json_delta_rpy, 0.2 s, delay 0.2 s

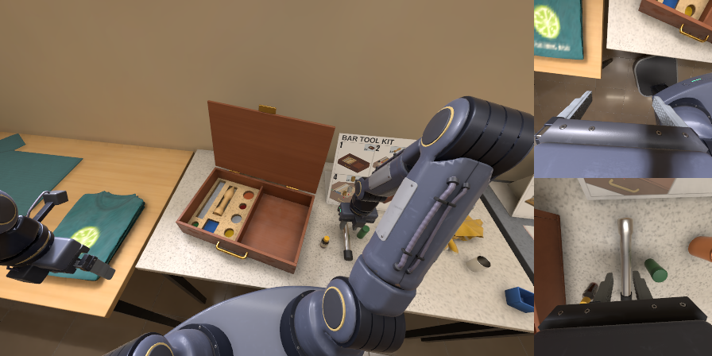R 318 -391 69, 0 0 -100, -32 -95 0, 35. L 271 330 301, 0 0 -100, -34 -94 0, 110. Base. Head -14 50. Camera 46 -19 765, 62 -15 -77, -24 -97 0

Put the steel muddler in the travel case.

{"right": {"position": {"x": -0.4, "y": -1.0, "z": 4.3}, "rotation": {"roll": -0.1, "pitch": 0.1, "yaw": 0.0}, "grip": 0.13}, "left": {"position": {"x": -0.2, "y": 0.0, "z": 0.1}}}
